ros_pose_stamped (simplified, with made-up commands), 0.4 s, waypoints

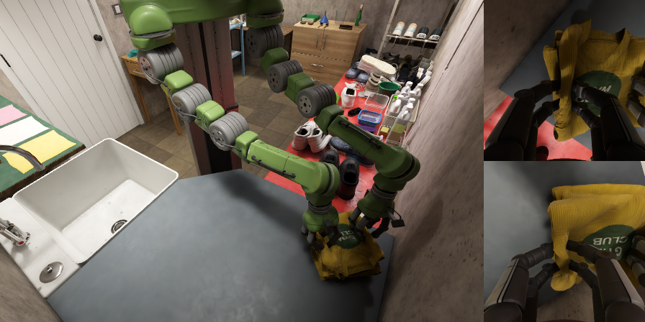R 701 50 946, 22 8 -97, 23 96 13, 3, tips 19 -11 145, 18 8 144, -18 10 145, -18 -8 144. L 738 184 947, 14 -19 -97, -32 -94 13, 2, tips 18 12 145, 18 -6 144, -18 -8 144, -18 11 145. Base. Camera 913 -289 1621, -66 29 -69, 44 90 -5
right_pose: {position: {x: 0.7013, y: 0.0505, z: 0.9463}, orientation: {x: 0.122, y: 0.986, z: 0.054, w: 0.103}}
right_gripper: {position: 0.0026}
right_thumb: {thumb_x: 0.0188, thumb_y: -0.0108, thumb_z: 0.1452}
right_index: {index_x: 0.0184, index_y: 0.0079, index_z: 0.1436}
right_middle: {middle_x: -0.0184, middle_y: 0.0104, middle_z: 0.1450}
right_ring: {ring_x: -0.0184, ring_y: -0.0079, ring_z: 0.1440}
left_pose: {position: {x: 0.7383, y: 0.1837, z: 0.9466}, orientation: {x: 0.980, y: -0.158, z: 0.085, w: 0.081}}
left_gripper: {position: 0.0023}
left_thumb: {thumb_x: 0.0180, thumb_y: 0.0119, thumb_z: 0.1455}
left_index: {index_x: 0.0184, index_y: -0.0064, index_z: 0.1436}
left_middle: {middle_x: -0.0184, middle_y: -0.0078, middle_z: 0.1445}
left_ring: {ring_x: -0.0184, ring_y: 0.0105, ring_z: 0.1451}
base: {forward: 0.0000, left: 0.0000, turn_left: 0.000}

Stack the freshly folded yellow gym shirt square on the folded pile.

right_pose: {position: {x: 0.7002, y: 0.0453, z: 0.9476}, orientation: {x: 0.125, y: 0.986, z: 0.038, w: 0.103}}
right_gripper: {position: 0.0252}
right_thumb: {thumb_x: 0.0189, thumb_y: -0.0194, thumb_z: 0.1471}
right_index: {index_x: 0.0184, index_y: 0.0202, index_z: 0.1470}
right_middle: {middle_x: -0.0184, middle_y: 0.0198, middle_z: 0.1468}
right_ring: {ring_x: -0.0184, ring_y: -0.0198, ring_z: 0.1466}
left_pose: {position: {x: 0.7398, y: 0.1891, z: 0.9479}, orientation: {x: 0.979, y: -0.172, z: 0.087, w: 0.065}}
left_gripper: {position: 0.0252}
left_thumb: {thumb_x: 0.0180, thumb_y: 0.0198, thumb_z: 0.1470}
left_index: {index_x: 0.0184, index_y: -0.0198, index_z: 0.1466}
left_middle: {middle_x: -0.0184, middle_y: -0.0197, middle_z: 0.1467}
left_ring: {ring_x: -0.0184, ring_y: 0.0199, ring_z: 0.1466}
base: {forward: -0.0001, left: 0.0000, turn_left: 0.000}
